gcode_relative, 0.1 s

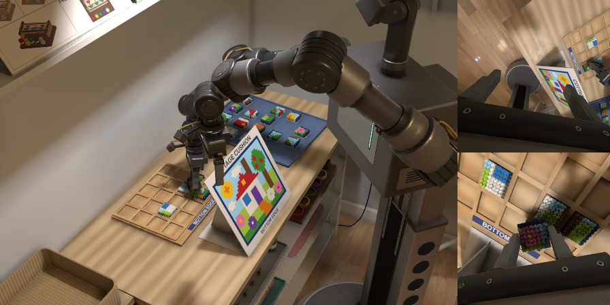R 525 -385 79, 14 17 -98, -6 -98 -18, 49. L 536 -20 435, 0 0 -100, 0 -100 0, 110. Base. Camera 786 1043 1330, -21 -76 -61, -96 29 -3

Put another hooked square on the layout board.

T1 G91 G1 X23.8 Y15.3 Z-1.4 A-0.4 B-3.2 C7.0 S39.2
